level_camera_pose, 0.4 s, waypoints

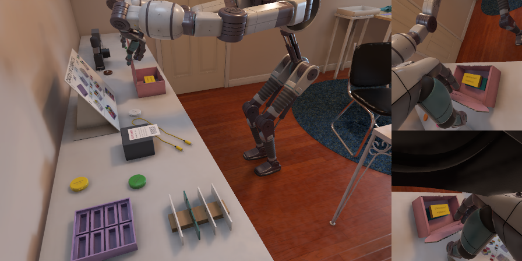R -388 410 1477, -20 94 -28, 84 2 -55, 58, tips 21 19 153, 30 97 154, 6 97 155. L -313 412 1242, -32 94 11, -37 -2 -93, 58, tips 21 -19 153, 30 -97 155, 6 -97 154. Base. Camera 1448, -1 56 83, 100 2 0
R403603619480594472584502445058t500500500i500500500m500500500 L422603560468594511463498407058t500500500i500500500m500500500 B500500500

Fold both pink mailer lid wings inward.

R403610619475593474577503436054t500501500i500498500m500499500 L422610561465594507474498403050t500497500i500503500m500502500
